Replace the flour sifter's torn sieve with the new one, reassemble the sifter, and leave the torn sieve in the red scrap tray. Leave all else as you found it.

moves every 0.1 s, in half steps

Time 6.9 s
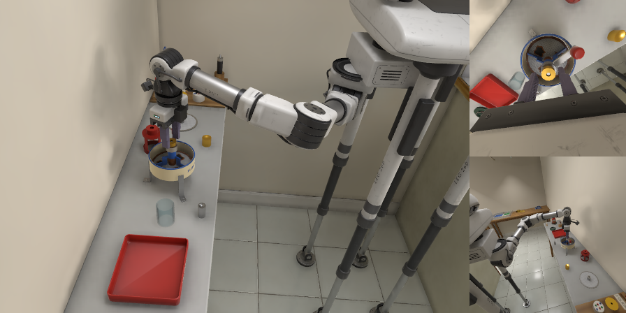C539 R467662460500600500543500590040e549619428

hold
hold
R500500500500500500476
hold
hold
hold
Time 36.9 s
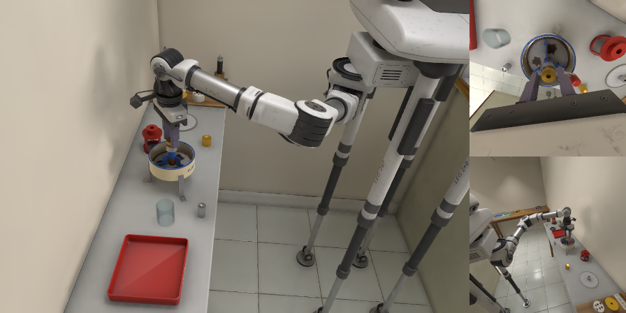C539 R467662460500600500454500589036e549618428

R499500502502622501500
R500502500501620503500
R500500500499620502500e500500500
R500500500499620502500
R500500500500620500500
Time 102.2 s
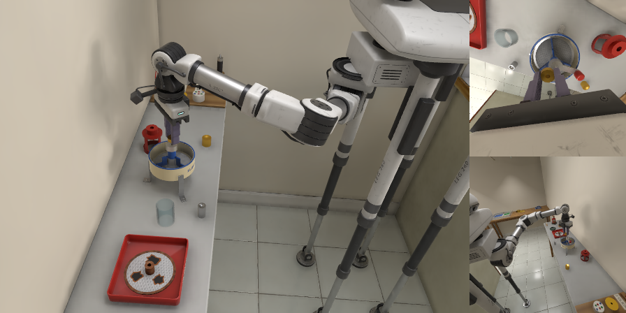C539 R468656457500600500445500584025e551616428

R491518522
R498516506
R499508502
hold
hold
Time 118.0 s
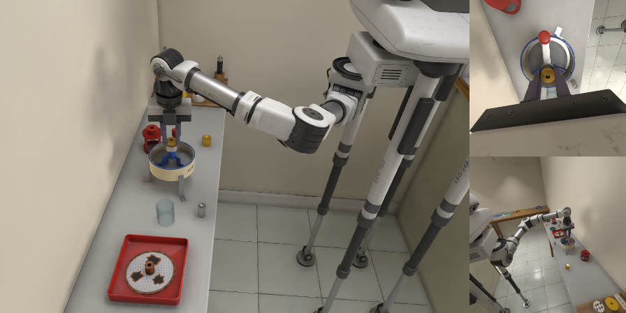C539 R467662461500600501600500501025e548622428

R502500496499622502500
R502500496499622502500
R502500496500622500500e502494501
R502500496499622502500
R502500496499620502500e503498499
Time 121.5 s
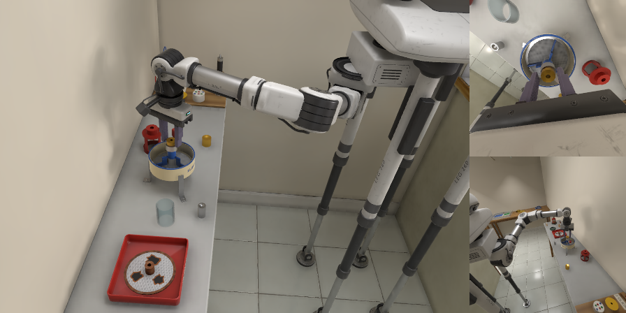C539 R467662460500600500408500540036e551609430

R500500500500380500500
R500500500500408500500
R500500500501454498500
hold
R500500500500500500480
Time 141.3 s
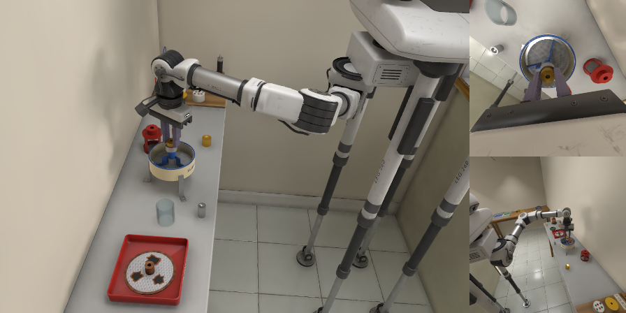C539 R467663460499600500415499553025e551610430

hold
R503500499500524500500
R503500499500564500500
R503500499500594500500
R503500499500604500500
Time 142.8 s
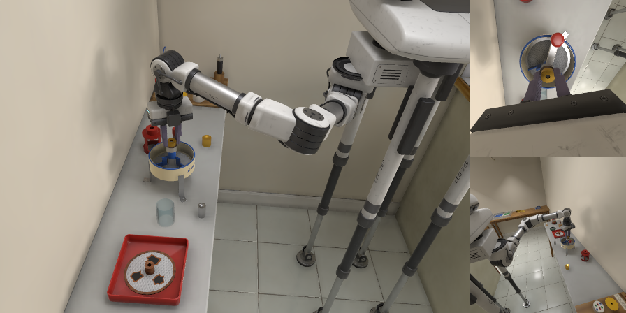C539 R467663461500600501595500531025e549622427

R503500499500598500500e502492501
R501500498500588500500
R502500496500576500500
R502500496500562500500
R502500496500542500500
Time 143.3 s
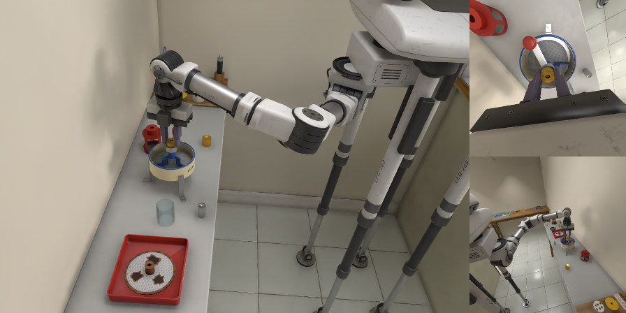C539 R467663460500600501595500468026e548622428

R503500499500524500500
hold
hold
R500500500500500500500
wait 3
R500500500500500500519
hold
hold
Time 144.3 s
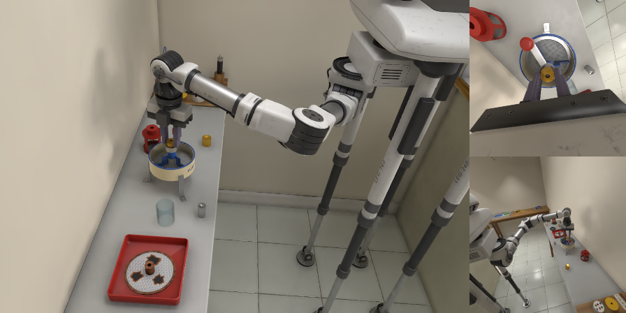C539 R467663460500600500593500464026e548622427

hold
hold
hold
R500496500
R502480501500504500500
R504458500
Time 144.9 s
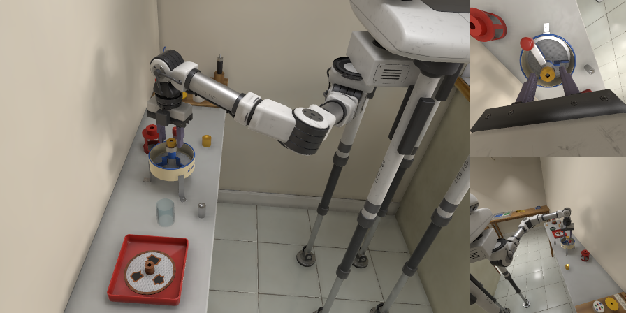C539 R467662460500600501593500463045e548622428

R512432503496502509500
R521416507493500521525
R544416514489500530500
R565424521487500536500
R580438526487500536500
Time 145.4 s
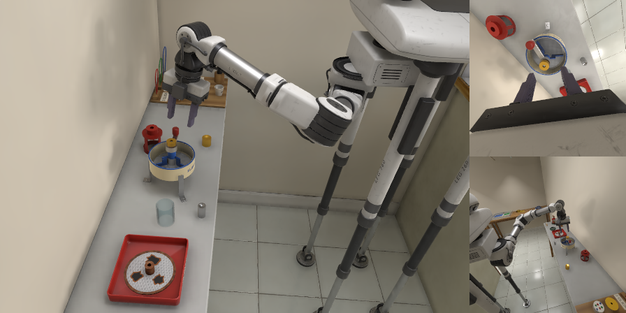C539 R475643463481598494591515462057e560612424

R584450527490500535500
R570466523493500527500
R551480517495500517500
R527492509
R510498502499500502500
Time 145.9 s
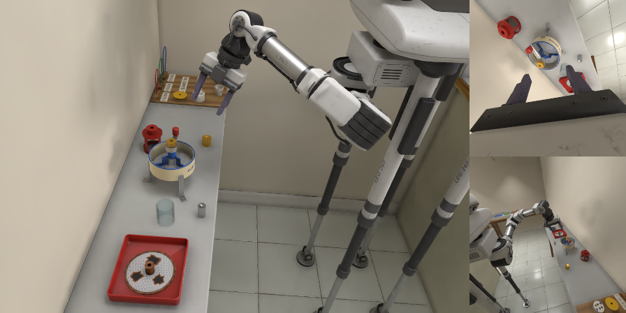C539 R490635468462591487586531460070e577610420

hold
hold
hold
hold
hold
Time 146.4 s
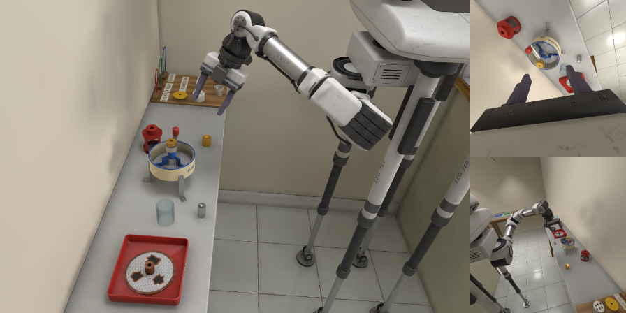C539 R490635468462591487586531460070e578610420

hold
hold
hold
hold
hold
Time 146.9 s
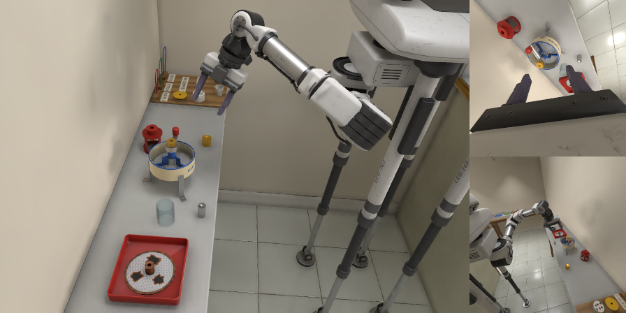C539 R490635468462591487586531460070e578610420

done
